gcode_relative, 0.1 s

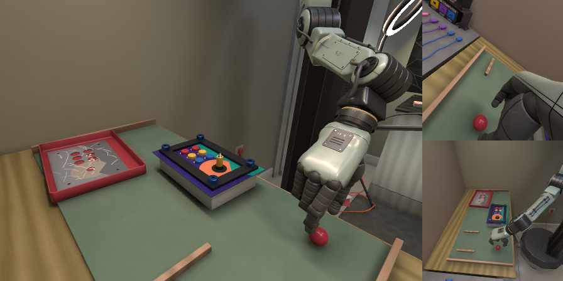R 354 598 872, 0 -1 -100, 93 37 -1, 38, tips 19 17 149, 20 95 150, 8 53 90, -14 48 79. Base. Camera 647 860 1166, -26 -87 -41, -96 27 3

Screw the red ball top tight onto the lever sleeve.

G91 G1 X0.2 Y-0.1 Z-3.0 A-0.1 B-0.1 C0.6 S38.1
